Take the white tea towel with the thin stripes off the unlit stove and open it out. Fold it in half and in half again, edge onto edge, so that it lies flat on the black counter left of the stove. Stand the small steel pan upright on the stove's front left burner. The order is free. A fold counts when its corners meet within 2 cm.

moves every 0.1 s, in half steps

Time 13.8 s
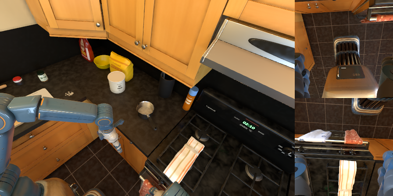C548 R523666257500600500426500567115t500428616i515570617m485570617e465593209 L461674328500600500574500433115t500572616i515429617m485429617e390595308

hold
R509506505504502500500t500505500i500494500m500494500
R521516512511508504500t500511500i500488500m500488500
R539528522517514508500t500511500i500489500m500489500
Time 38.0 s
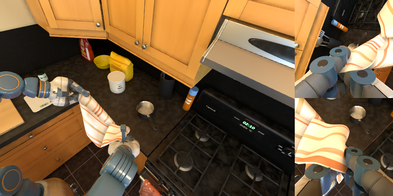C548 R484640307498576565600500503000t500492616i517509620m482507619e453589203 L437608346575553540489569429000t500498612i523501615m476501614e358586257

R483536486492496502500 L469454505510504522500e553504476
R490524492494498501500 L478470506507502515500e538504487
R494512496 L489484501e520502495
L497494499e506500499
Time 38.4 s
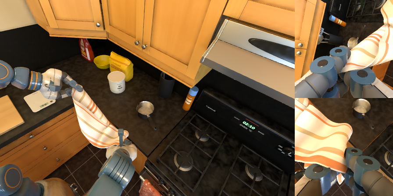C548 R482645306497579562600500504000t500492616i517509620m482507619e453589202 L433602346571558541482571432000t500498612i523501615m476502614e367587254

hold
hold
hold
hold
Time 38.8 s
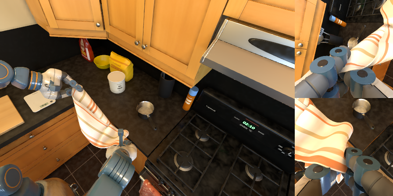C548 R482645306497579562600500504000t500492616i517509620m482507619e453589202 L433602346571558541482571432000t500498612i523501615m476502614e367587254

hold
hold
hold
hold
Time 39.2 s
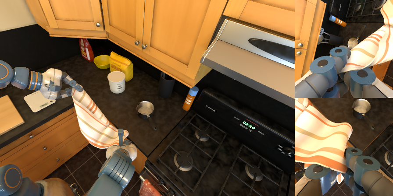C548 R482645306497579562600500504000t500492616i517509620m482507619e453589202 L433602346571557541482571432000t500498612i523501615m476502614e367587254

hold
hold
hold
hold
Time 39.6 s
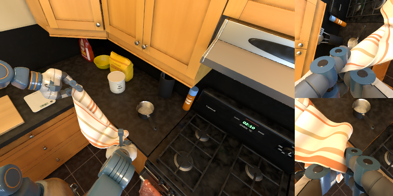C548 R482645306497579562600500504000t500492616i517509620m482507619e453589202 L433602346571557541482571432000t500498612i523501615m476502614e367587254

hold
hold
hold
hold
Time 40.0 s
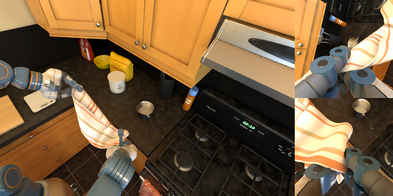C548 R482645306497579562600500504000t500492616i517509620m482507619e453589202 L433602346571557541482571432000t500498612i523501615m476502614e367587254

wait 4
Rt500516488i498486492m502489493
Rt500500496i498501498m502505499
Rt500481501i498521500m502526502
Rt500466501i498530499m502531500
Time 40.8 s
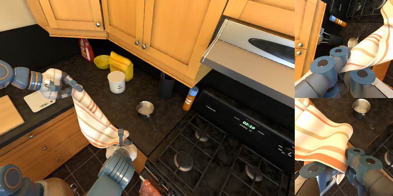C548 R482645306497579562600500504000t500488616i517511621m483511619e453589202 L433602346571557541482571432000t500498612i523501615m476502614e367587254

Rt500469500i498531496m501528499
Ri499522497m501519498
hold
Ri500506499
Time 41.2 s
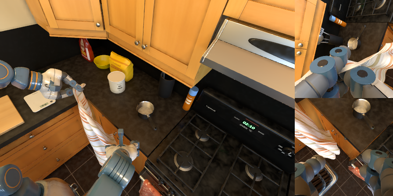C548 R482645306497579562600500504057t500459616i515539618m485539618e453589202 L433602346571557541482571432000t500498612i523501615m476502614e367587254

Rt500499500
hold
R510498493 L498498501504500498500
R531492481502502499500 L496496506508496494500
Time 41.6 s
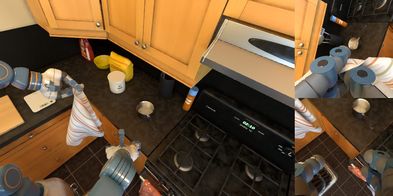C548 R483644305497578562600500504060t500458616i515540617m485541618e453589202 L433602347572556542483572433000t500498612i523501615m476502614e367587253

R552498483504504500500 L492492510514490491500
R563520508507506501500 L487488515519486489500
R562542540506506499500 L488488521524484485500
R550556565504504498500 L486488526526484484500
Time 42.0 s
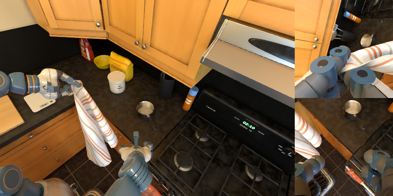C548 R497650309500576565600500501060t500458616i515541617m485541618e456589208 L430600351571541557497583444000t500498612i523501615m476502614e365588249

R537560575504504498500 L483488525526484484500
R531560576504504500500 L483486521525482482500
R528556571e532520580 L484486518524484485500
R525546559502502499500 L487490515519486489500
